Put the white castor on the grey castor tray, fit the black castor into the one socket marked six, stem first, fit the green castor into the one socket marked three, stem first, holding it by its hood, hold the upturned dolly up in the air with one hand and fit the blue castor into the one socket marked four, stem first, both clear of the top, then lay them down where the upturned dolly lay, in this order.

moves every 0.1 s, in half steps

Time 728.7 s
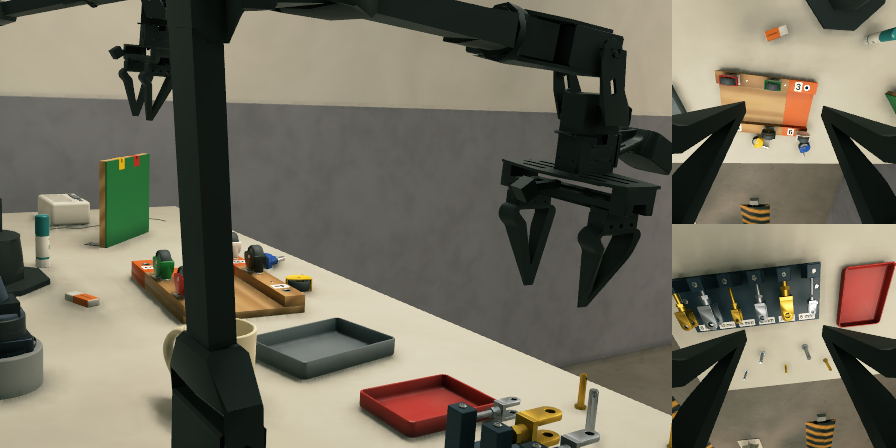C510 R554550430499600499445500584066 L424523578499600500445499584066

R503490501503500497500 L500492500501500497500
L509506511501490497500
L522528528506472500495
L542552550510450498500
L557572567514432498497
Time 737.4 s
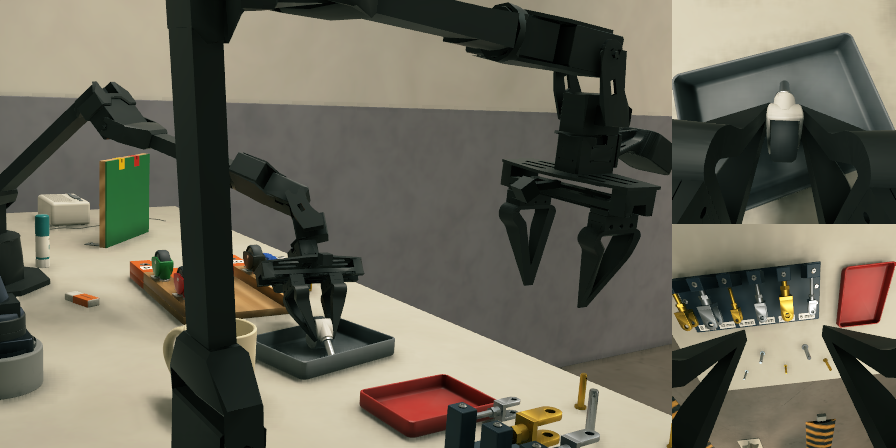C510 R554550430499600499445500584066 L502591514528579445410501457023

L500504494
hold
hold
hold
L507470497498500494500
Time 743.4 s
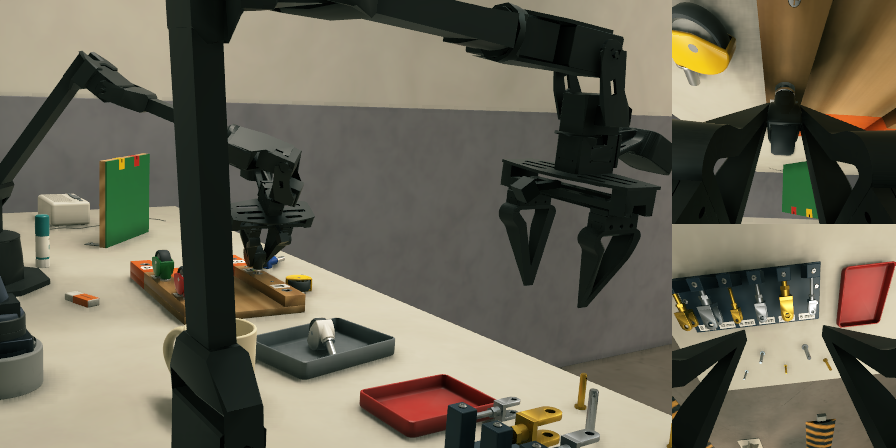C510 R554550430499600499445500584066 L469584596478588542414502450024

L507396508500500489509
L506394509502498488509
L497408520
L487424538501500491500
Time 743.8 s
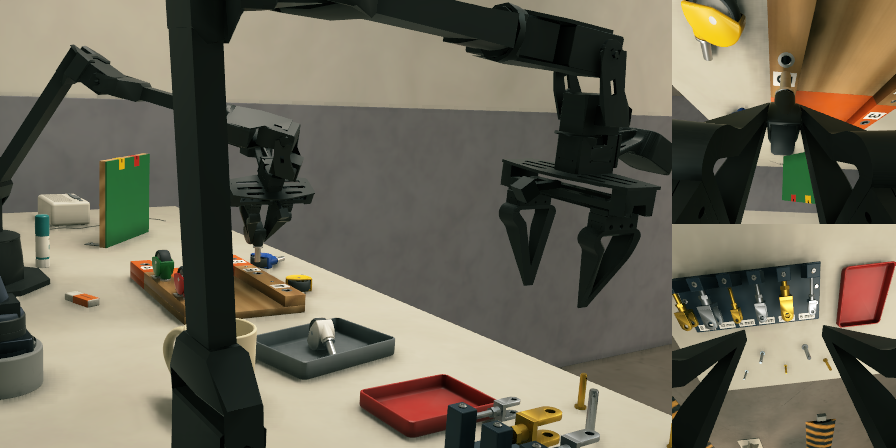C510 R554550430499600499445500584066 L469575597478588542414503449024

L471442568501502491500
L455454596
L447462610503502490500
L445464609
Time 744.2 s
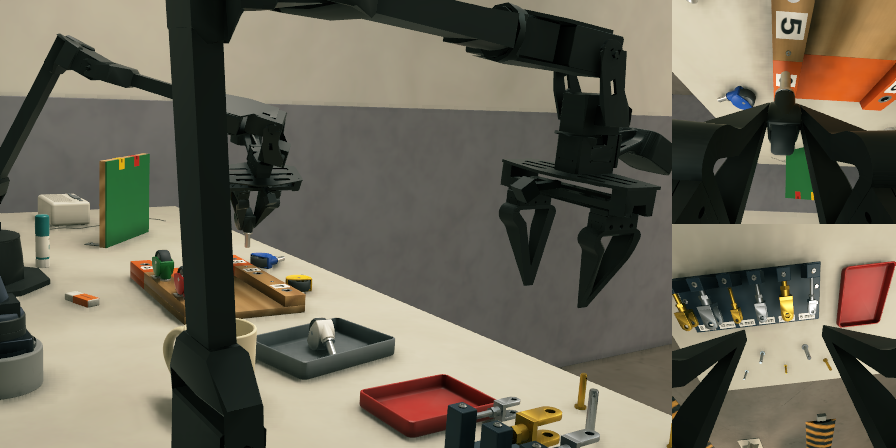C510 R554550430499600499445500584066 L462571611479588542413503451024

L452468590
L463476569503502492500
L477496544504502494500
L487512522503502497500
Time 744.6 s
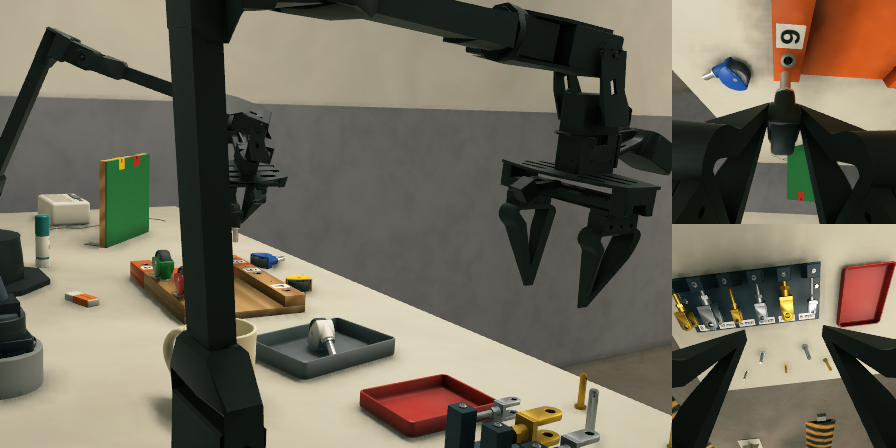C510 R554550430499600499445500584066 L456572621480588542413503451024

L496510510
L500500504
hold
hold
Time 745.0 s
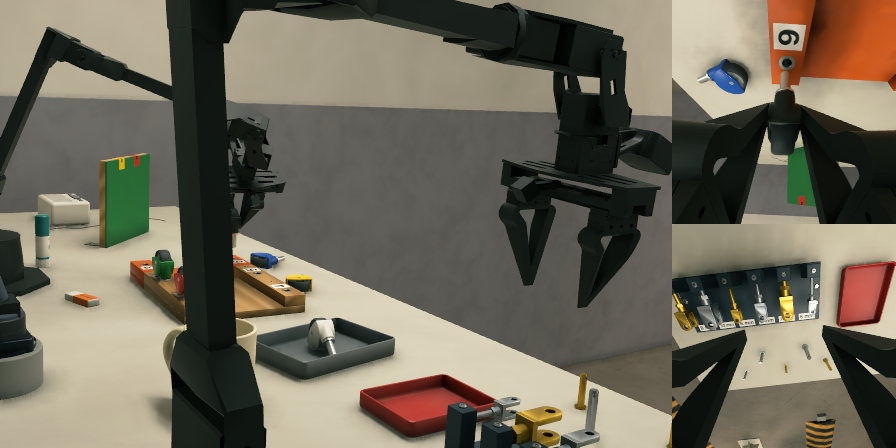C510 R554550430499600499445500584066 L455574622480588543413504452024

L500502504501500497490
L500516504
L500526504
L500530506
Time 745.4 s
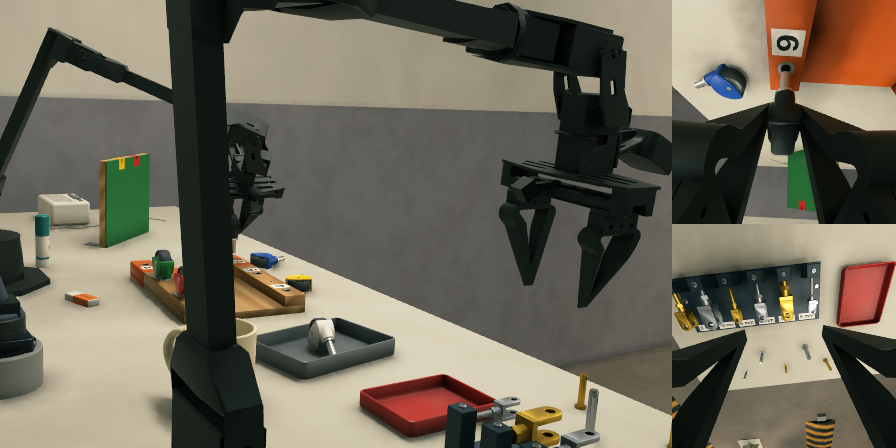C510 R554550430499600499445500584066 L455578622480588542412504452023

L499522507
L497512508
L501504508
L506502509
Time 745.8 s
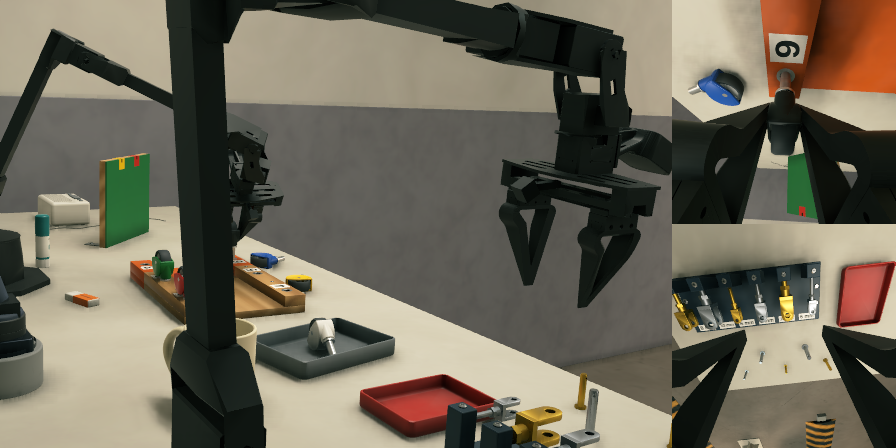C510 R554550430499600499445500584066 L455581622480588543412504452023

L508500503
L509498501
L507496501
L503494503
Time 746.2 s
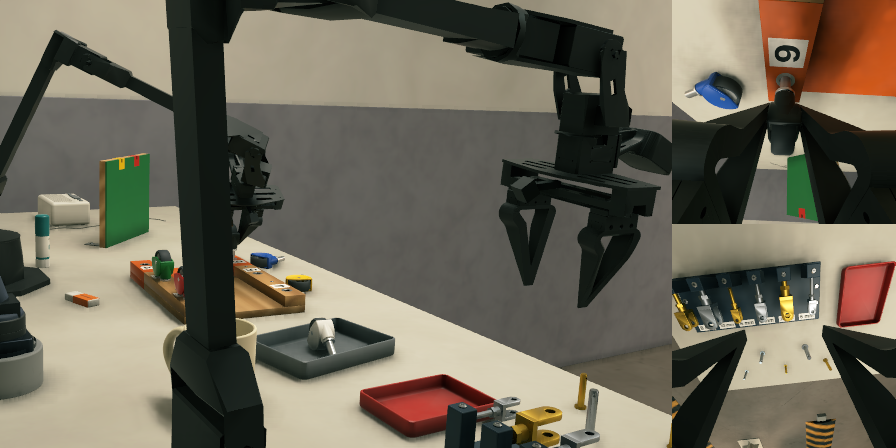C510 R554550430499600499445500584066 L455582622480588542413503451023

hold
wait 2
L503502503
L503512503
L501520504
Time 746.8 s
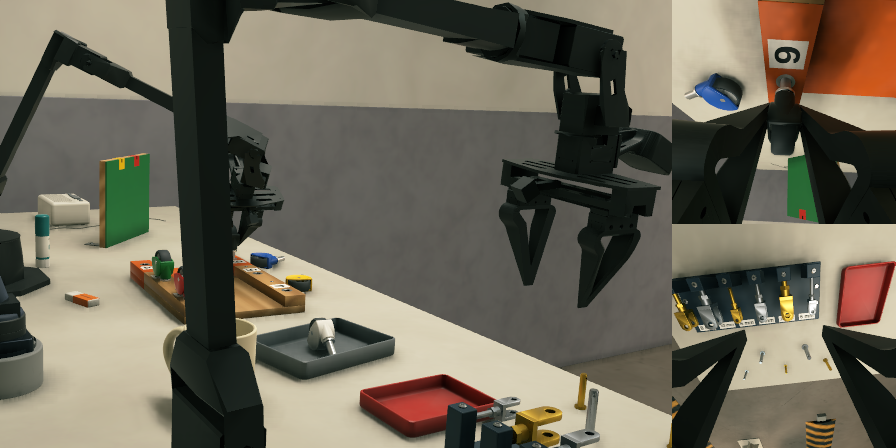C510 R554550430499600499445500584066 L455583622480588543412503452023

L501522504
L501516504
hold
hold
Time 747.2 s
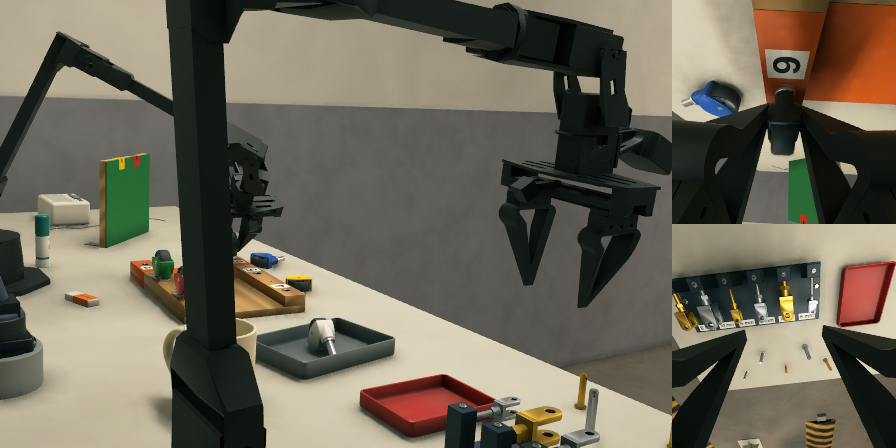C510 R554550430499600499445500584066 L455586622481588543412504453023

hold
L501502504501498497517
hold
hold
